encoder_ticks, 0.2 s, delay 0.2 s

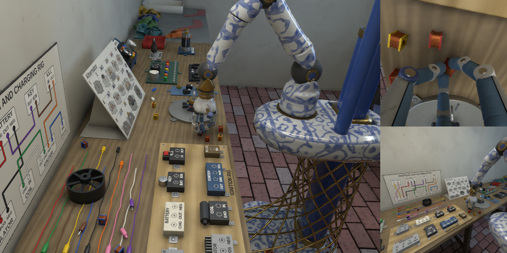R joints -6 31 -3 124 4 25 22, 432 27 31, 0 0 -100, 93 -36 -1, 10, tips 0 -5 145, 15 8 148, -15 8 148. Torso joints 583. Base. Camera 533 1188 743, -4 -86 -52, -100 1 5
1975,2406,2017,3459,2089,2331,2294,10,0,-5,145,15,8,148,-15,8,148,583,0,0,2048

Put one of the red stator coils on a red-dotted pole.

1976,2373,2014,3463,2087,2360,2293,0,0,-4,145,4,8,144,-6,9,145,583,0,0,2048
